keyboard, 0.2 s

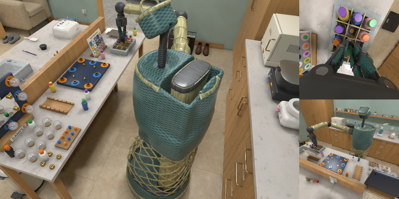R -218 879 1701, 0 100 0, 96 0 -28, 17. Base. Camera 1015, 2 70 71, 100 -2 0

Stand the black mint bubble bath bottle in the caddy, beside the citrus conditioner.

> f19 w1 x6
